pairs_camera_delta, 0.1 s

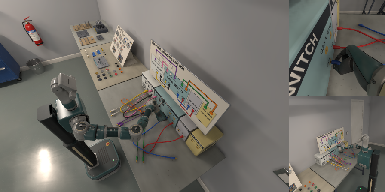R 203 204 1253, 50 28 82, 31 82 -47, 2, tips 15 35 124, 16 60 126, 6 45 62, -10 43 56, -22 42 51. Base. Camera 1979, 1 -65 -76

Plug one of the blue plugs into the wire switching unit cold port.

position x=+6 y=-4 z=+3 rotation rx=+0.1 ry=+1.7 rz=+1.6 grip=-2 thumb thumb_x=+7 thumb_y=+38 thumb_z=-21 index index_x=+9 index_y=-40 index_z=-24 middle middle_x=+0 middle_y=+0 middle_z=+0 ring ring_x=+0 ring_y=+0 ring_z=+0 little little_x=+0 little_y=+0 little_z=+0 | base forward=+0 left=+0 turn_left=+0.0
